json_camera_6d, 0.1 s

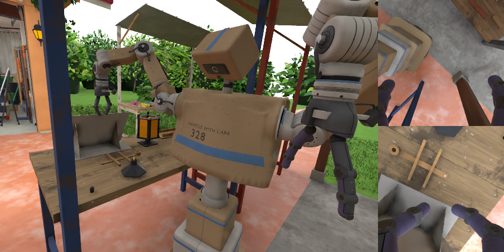R -478 -74 999, -9 96 26, -33 22 -92, 29, tips 0 -23 146, 0 22 147. L 221 99 329, -9 97 24, 5 25 -97, 126, tips 0 75 146, 0 -74 147. Base. Camera 515, 9 -97 -24
{"right": {"position": [-0.478, -0.074, 0.999], "rotation": [0.940, 0.169, -0.297, -0.329, 0.215, -0.919], "gripper": 0.029, "thumb": [0.000, -0.023, 0.146], "index": [0.000, 0.022, 0.147]}, "left": {"position": [0.221, 0.099, 0.329], "rotation": [0.995, 0.074, 0.074, 0.054, 0.245, -0.968], "gripper": 0.126, "thumb": [0.000, 0.075, 0.146], "index": [0.000, -0.074, 0.147]}, "base": [0.000, 0.000, 0.000]}

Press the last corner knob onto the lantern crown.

{"right": {"position": [-0.477, -0.074, 1.000], "rotation": [0.939, 0.169, -0.298, -0.330, 0.212, -0.920], "gripper": 0.029, "thumb": [0.000, -0.023, 0.146], "index": [0.000, 0.022, 0.147]}, "left": {"position": [0.222, 0.099, 0.329], "rotation": [0.995, 0.072, 0.073, 0.054, 0.244, -0.968], "gripper": 0.126, "thumb": [0.000, 0.075, 0.146], "index": [0.000, -0.074, 0.147]}, "base": [0.013, 0.020, 0.060]}
